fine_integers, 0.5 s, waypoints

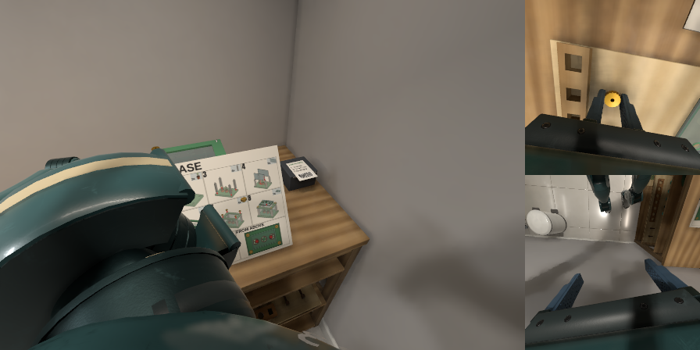R 329 -125 383, 0 0 -100, 0 100 0, 110. L -72 703 24, 0 0 -100, -35 -94 0, 26. Base. Head 53 38. Camera 81 69 541, 47 62 -62, 80 -61 0
32916,-12549,38325,4,31414,8,11000,-7166,70307,2381,30907,-5561,23,2638,0,0,0,9199,6706

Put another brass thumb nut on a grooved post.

32915,-12553,38319,2,31416,7,11000,-7050,70322,4577,30921,-5461,21,58,-12,2,1,9191,6704
